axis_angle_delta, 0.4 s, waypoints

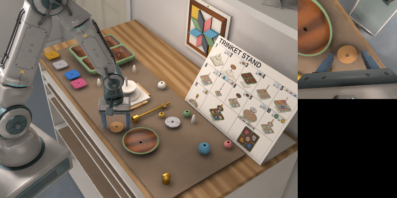R 388 -124 34, 0 0 -100, -64 77 0, 76. Base. Camera -283 -844 995, 58 49 -65, 64 -77 0

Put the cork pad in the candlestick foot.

position: 0.0 0.0 0.0; rotation: 0.22 -0.69 -0.69 0.7; gripper: 3.6
base: 0.0 0.0 0.0
